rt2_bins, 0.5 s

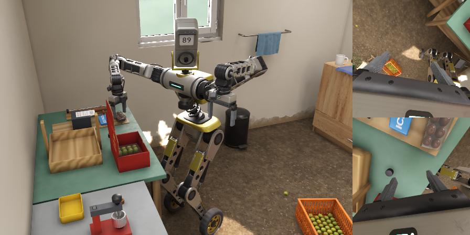R 350 -244 115, 0 0 -100, -97 -22 0, 77. L 311 482 310, 0 0 -100, 0 -100 0, 110. Base. Camera 1307 1242 909, -62 -65 -43, -72 70 -1

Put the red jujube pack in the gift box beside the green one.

0 87 53 126 128 128 58 76 128 128 128 128 128 128 0 128 128 128
